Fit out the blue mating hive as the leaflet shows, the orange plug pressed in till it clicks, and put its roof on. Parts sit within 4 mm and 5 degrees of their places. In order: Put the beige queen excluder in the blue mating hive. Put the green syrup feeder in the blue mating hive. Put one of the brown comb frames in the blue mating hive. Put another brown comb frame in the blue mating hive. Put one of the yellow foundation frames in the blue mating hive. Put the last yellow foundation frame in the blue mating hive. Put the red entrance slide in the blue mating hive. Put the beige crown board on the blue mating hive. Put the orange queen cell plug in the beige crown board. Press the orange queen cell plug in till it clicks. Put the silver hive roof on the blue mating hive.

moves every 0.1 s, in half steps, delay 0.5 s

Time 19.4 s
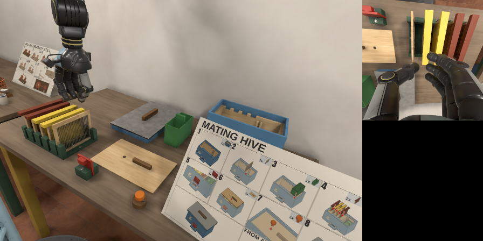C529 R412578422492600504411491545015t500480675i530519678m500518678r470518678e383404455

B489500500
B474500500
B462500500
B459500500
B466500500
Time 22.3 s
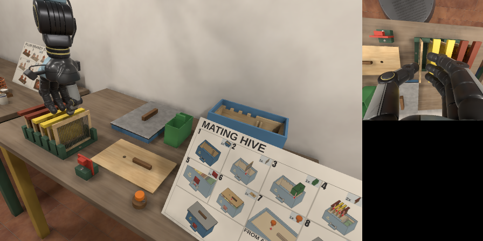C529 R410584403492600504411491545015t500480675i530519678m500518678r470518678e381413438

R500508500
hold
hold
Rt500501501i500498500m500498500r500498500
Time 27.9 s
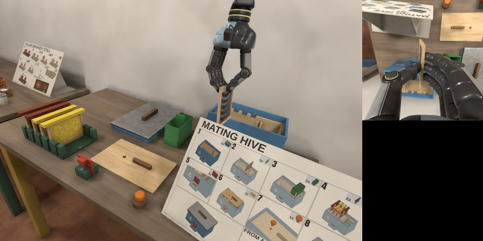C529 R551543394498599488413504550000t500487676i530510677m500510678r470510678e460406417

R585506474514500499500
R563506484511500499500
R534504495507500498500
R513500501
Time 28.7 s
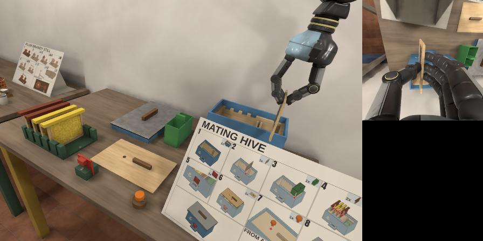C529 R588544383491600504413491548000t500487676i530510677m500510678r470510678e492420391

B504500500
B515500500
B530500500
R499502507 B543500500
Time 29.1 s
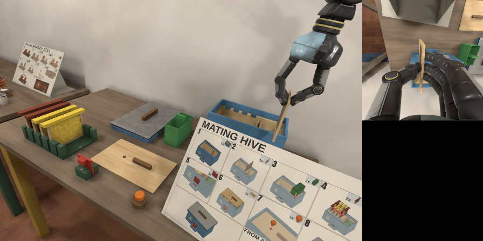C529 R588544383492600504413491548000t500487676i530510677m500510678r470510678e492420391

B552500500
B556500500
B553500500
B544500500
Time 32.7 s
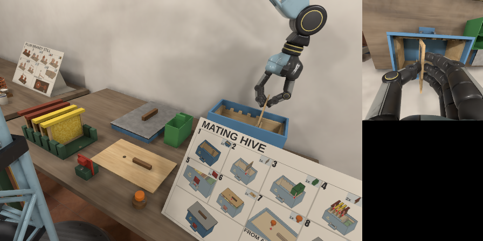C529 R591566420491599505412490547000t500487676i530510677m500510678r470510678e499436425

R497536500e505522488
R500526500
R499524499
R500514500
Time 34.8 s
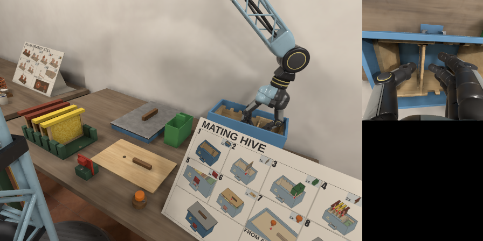C529 R592590420492599506412490547028t500473675i530554683m500524678r470555684e502456419

Ri500517495r500517495
Ri500517495r500517495
Ri500517494r500517494
Ri500517493r500517493
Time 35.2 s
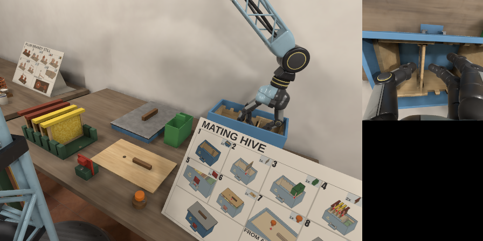C529 R592590420492599506412490547028t500473675i530572680m500524678r470571681e502456419

Ri500516492r500516492
Ri500513494r500514493
Ri500509496r500510495
Ri500506497r500507496
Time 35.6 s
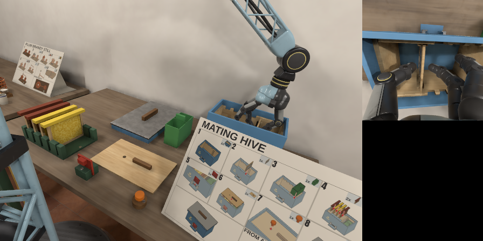C529 R592590420492599506412490547028t500473675i530591675m500524678r470591675e502456419

Ri500506496r500507496
Ri500506497
Rr500505497
R499496499i500504498r500505497
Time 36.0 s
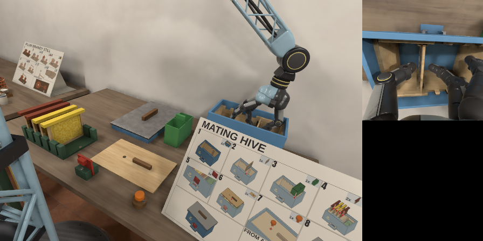C529 R592590420492599506412490547028t500473675i530609667m500524678r470610666e502456419

R499472499i500505497r500505497
R499446501i500505496r500505496
R500428503i500505496r500505496
R497426500500502500500i500505496r500505496
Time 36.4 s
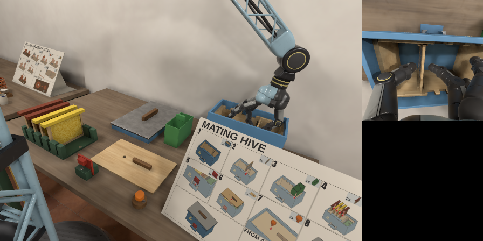C529 R592590420492599506412490547028t500473675i530616663m500524678r470617662e502456419

R489430501499510501500i500503498
R473440506499520501500i500503498
R454454510499528501500
R437466514497532500500e462436546
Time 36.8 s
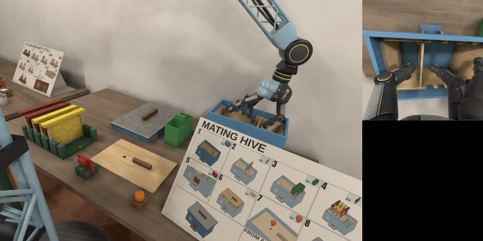C529 R591579421492600506412490547028t500473675i530622658m500524678r470624657e501447422

R430480515497534500500
R429490517499536499500
R430498515499536501500
R431502514499536501500
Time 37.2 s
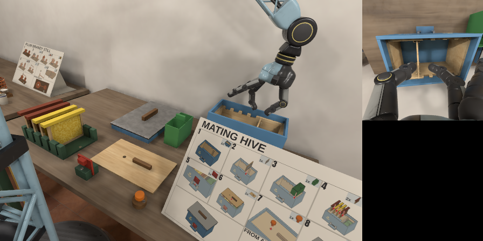C529 R584567422493600507421490561028t500473675i530626655m500524678r470627655e496434429

R434504514497536500500
R437506514497538500500
R437508514499538501500
R440510513499536501500
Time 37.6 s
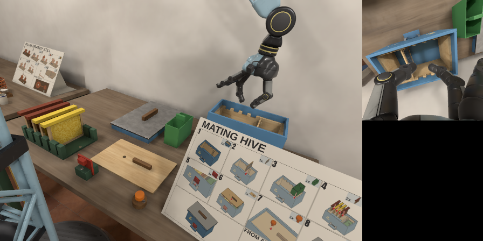C529 R571565425496600508438491578028t500473675i530626656m500524678r470627655e487423438

R440512513499536501500
R439512515497536500500
R437512514497536500500
R439514515499536501500
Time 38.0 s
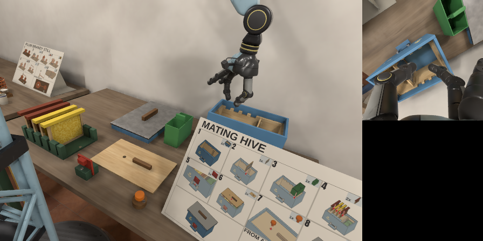C529 R556567428498600508465492593028t500473675i530626656m500524678r470627655e478418446

R440516513500538500500
R437518514500538500500
R433520515499536501500
R432524517497536500500
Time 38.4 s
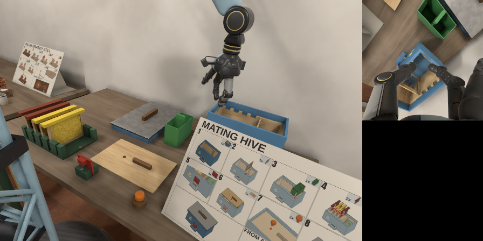C529 R543570431500600507492493599028t500473675i530626656m500524678r470627655e470416452

R429530517497536500500
R427536516499534501500
R436538515499530501500
R448536513499524501500
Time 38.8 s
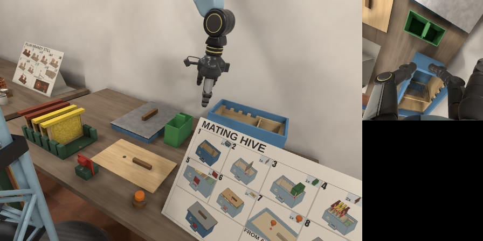C529 R531573433501600507517493598028t500473675i530626656m500524678r470627655e462415457

R471522509
R490508502500504500500
hold
hold
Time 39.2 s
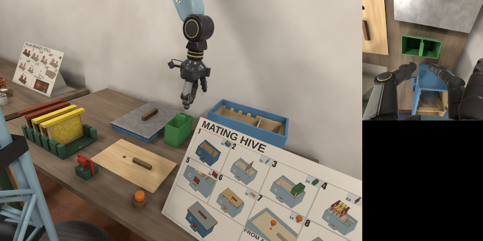C529 R515582437502600505543495590028t500473675i530626656m500524678r470627655e454417462

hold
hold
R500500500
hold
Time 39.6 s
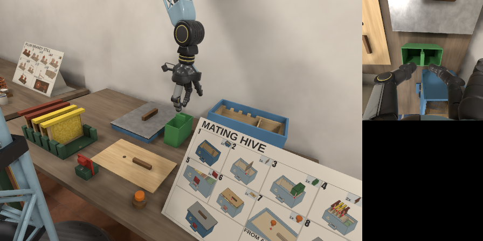C529 R513583438503600504547495588028t500473675i530626656m500524678r470627655e453418463

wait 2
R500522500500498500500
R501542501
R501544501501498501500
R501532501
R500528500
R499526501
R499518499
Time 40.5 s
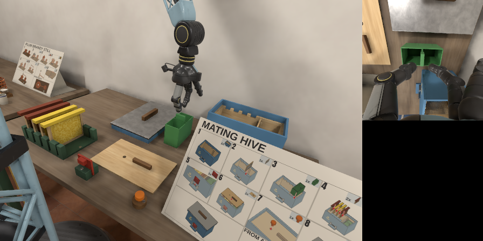C529 R513588438502600504546495589028t500473675i530626656m500524678r470627655e454422463

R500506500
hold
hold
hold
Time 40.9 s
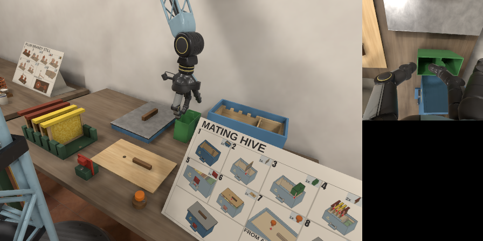C529 R513594438502600505545495589028t500473675i530626656m500524678r470627655e456428463

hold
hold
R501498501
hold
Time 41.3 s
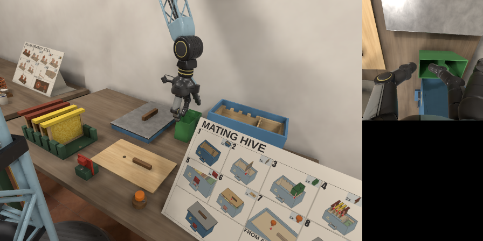C529 R513595438502600505545495589028t500473675i530626656m500524678r470627655e456429463

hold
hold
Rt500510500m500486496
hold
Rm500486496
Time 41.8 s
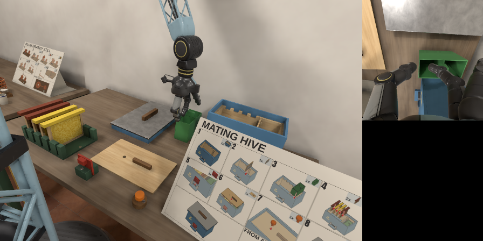C529 R513595438502600505545495589028t500473675i530626656m500524678r470627655e456429463

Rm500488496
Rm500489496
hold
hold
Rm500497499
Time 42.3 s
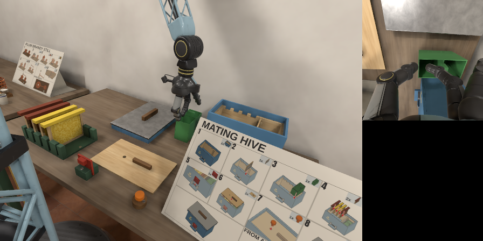C529 R513595438502600505545495589007t500481676i530626656m500511674r470627655e456429463

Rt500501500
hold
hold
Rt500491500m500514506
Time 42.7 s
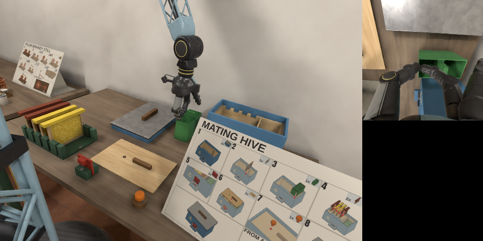C529 R513595438502600505545495589000t500482676i530626656m500502672r470627655e456429463

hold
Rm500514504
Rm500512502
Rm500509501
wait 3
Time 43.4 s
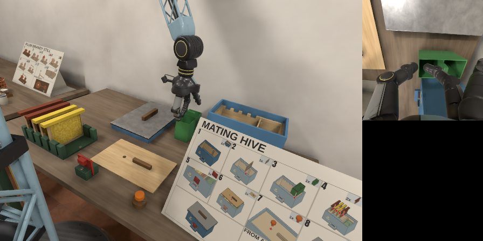C529 R513595438502600505545495589018t500475676i530626656m500515677r470627655e456429463

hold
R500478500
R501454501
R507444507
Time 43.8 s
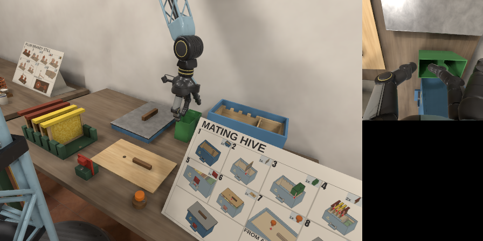C529 R513595438502600505545495589028t500473676i530626656m500524678r470627655e456429463

R514452515
R529470531
R541484542499500499500
R542498543
R538504539
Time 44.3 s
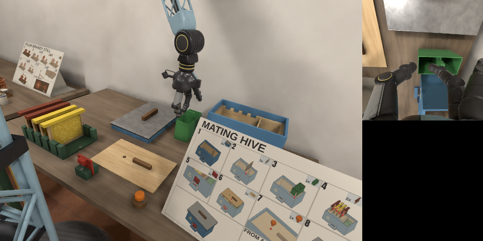C529 R514586439502600505545494589028t500473676i530626656m500524678r470627655e455422463

R523504523
R509500508
hold
hold
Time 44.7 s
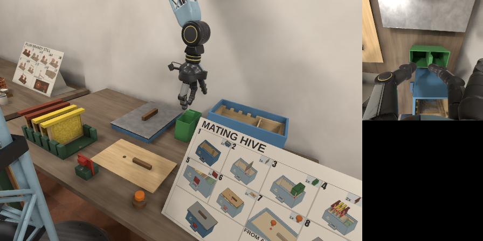C529 R521583447503600505545495589028t500473676i530626656m500524678r470627655e454421463

hold
hold
hold
R500520500
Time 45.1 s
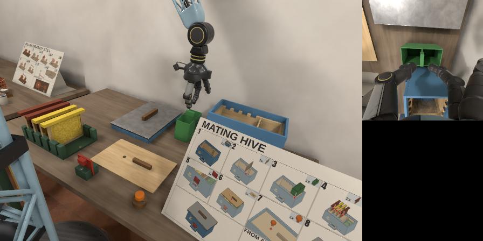C529 R524584450503600505545495589028t500473676i530626656m500524678r470627655e454423463

R500540500501500501500
R499544499
R501532499
R497528500
R499524501
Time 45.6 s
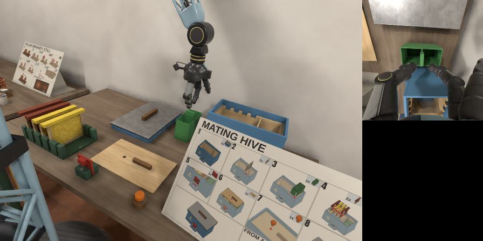C529 R524584450503600505545495589028t500473676i530626656m500524678r470627655e454424463

R500516500
hold
hold
hold
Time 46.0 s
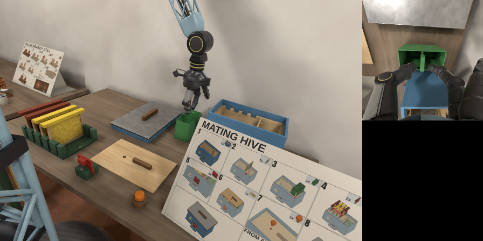C529 R524593450502600505545495589028t500473676i530626656m500524678r470627655e457430463

R500500500t500510500m500492501
Rm500485495
Rm500484495
Rm500485494
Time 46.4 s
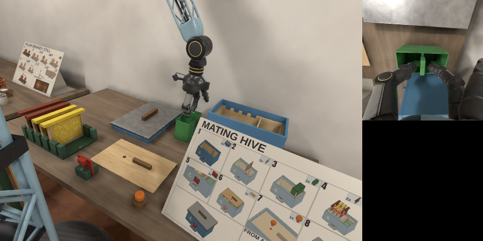C529 R524595450502600505545494589028t500473676i530626656m500524678r470627655e457432463

Rt500504499m500485493
Rt500506499m500485493
Rt500509498
Rt500511497
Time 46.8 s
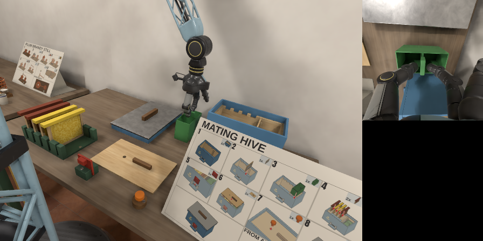C529 R524595450502600505545494589011t500480676i530626656m500514676r470627655e457432463

Rt500514496
Rt500515494
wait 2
R500468500
R500434500
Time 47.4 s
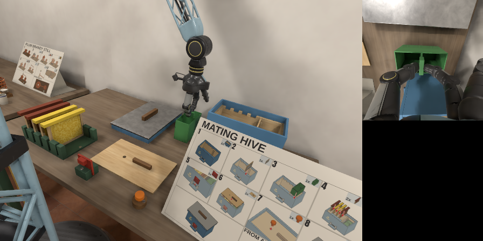C529 R524595450502600505545495589007t500482677i530626656m500512675r470627655e457432463

R500404500
R497394500
R500388500
R504390498
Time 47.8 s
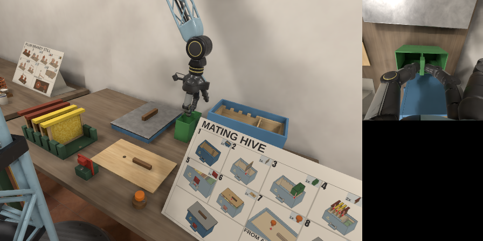C529 R524593450502600505545494589007t500483676i530626656m500513675r470627655e457430463

R517392493
R532398485
R553410480499502501500
R569424470
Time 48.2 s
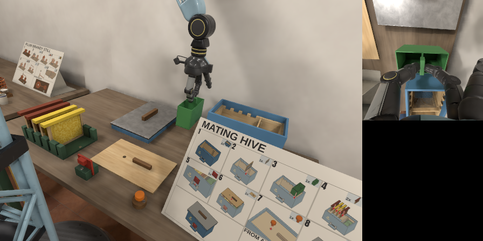C529 R524572450503600506545494589007t500483676i530626656m500513675r470627655e451413463

R583436467
R590448462e551494470
R594460460e559504467
R597470460e563514465
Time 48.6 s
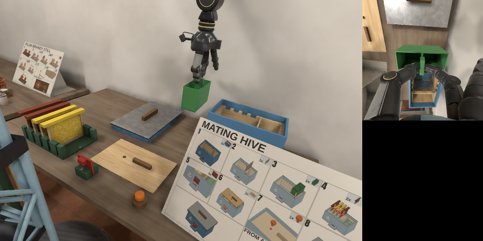C529 R532548446503600506546494589007t500483676i530626656m500513675r470627655e449399460

R600480460500502500500e566526465
R601486459e569530462
R601496459501502499500
R601504456
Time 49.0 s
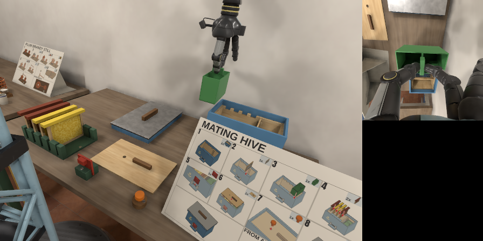C529 R549539440502600505546495589007t500483676i530626656m500513675r470627655e459398454

R600514457
R600522460
R596532462
R590538462
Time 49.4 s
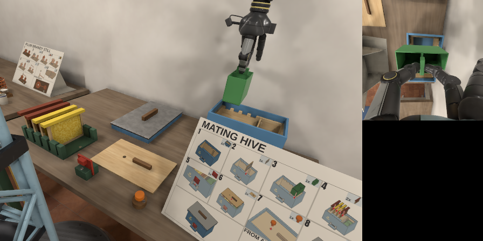C529 R573536430502600505547495588007t500483676i530626656m500513675r470627655e473405446

R573542469
R554538478
R528522490
R508506497
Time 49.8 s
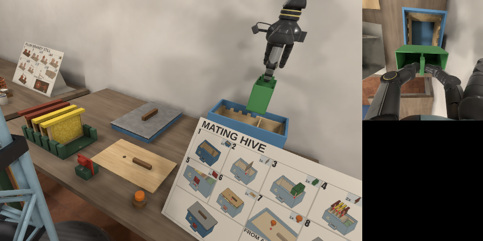C529 R594541421501600504547495588007t500483676i530626656m500513675r470627655e489418435

R499498501500502497500
hold
R499498501501500499500
hold
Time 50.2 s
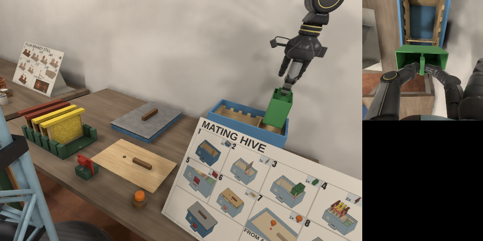C529 R604548417501600505547495588007t500483676i530626656m500513675r470627655e499430425

hold
hold
hold
hold
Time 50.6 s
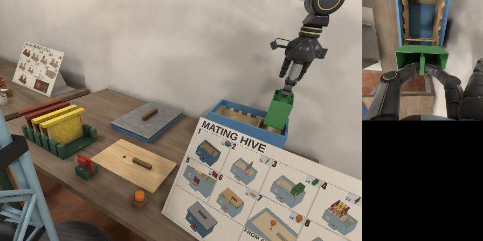C529 R604548417503600505548494588007t500483676i530626656m500513675r470627655e498430426

hold
hold
R501518501499500501500
R501536501497500503500e511530488
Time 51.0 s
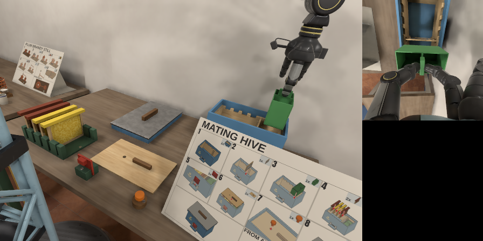C529 R604548417503600505548494588007t500483676i530626656m500513675r470627655e498430426

R500542500
R500536500
R499532501
R499538501
R500554500
